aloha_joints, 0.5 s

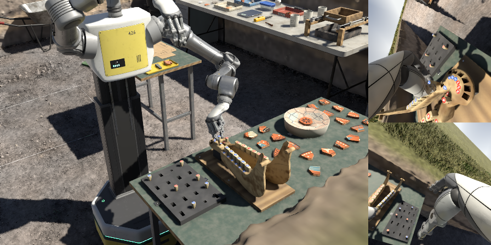R joints 117 38 -62 89 -96 101 -105, 529 56 604, 0 0 -100, 100 0 0, 104, tips 9 -10 133, 25 112 135, 7 113 135, -11 113 131. L joints 13 52 -27 126 60 -58 -45, 543 239 120, 42 2 -91, -9 100 -2, 0, tips 17 -39 134, 18 -62 135, 7 -48 67, -11 -46 60. Torso joints 811. Base. Camera 1727 -537 1055, -76 39 -52, 48 88 -5
[0.227, 0.916, -0.476, 2.196, 1.043, -1.012, -0.790, 0.00, 0.017, -0.039, 0.134, 0.018, -0.062, 0.135, 0.007, -0.048, 0.067, -0.011, -0.046, 0.060, 2.041, 0.671, -1.086, 1.552, -1.669, 1.758, -1.833, 1.00, 0.009, -0.010, 0.133, 0.025, 0.112, 0.135, 0.007, 0.113, 0.135, -0.011, 0.113, 0.131, 0.811, 0.000, 0.000, 0.000]

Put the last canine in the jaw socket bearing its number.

[0.208, 0.910, -0.475, 2.179, 1.052, -0.979, -0.819, 0.00, 0.018, -0.054, 0.128, 0.020, -0.046, 0.129, 0.007, -0.048, 0.068, -0.011, -0.046, 0.060, 2.041, 0.671, -1.086, 1.552, -1.669, 1.758, -1.833, 1.00, 0.009, -0.010, 0.133, 0.025, 0.112, 0.135, 0.007, 0.113, 0.135, -0.011, 0.113, 0.131, 0.811, 0.000, 0.000, 0.000]
